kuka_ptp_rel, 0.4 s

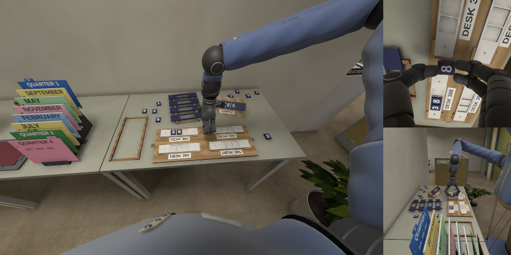R joints 112 28 -115 126 -68 8 -6, 592 -76 65, -1 0 -100, -98 -19 1, 29, tips 0 -28 159, 15 23 160, -15 24 160. Torso joints 574. Base. Head 1 50. Camera 133 -3 606, 64 1 -76, 1 -100 0

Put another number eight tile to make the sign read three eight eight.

PTP_REL {A1 -2.36, A2 -8.56, A3 1.91, A4 -4.09, A5 0.67, A6 -0.22, A7 9.28}
GRIP(14.1)
SET_base({forward 0.0, left -0.1, turn_left -0.04})
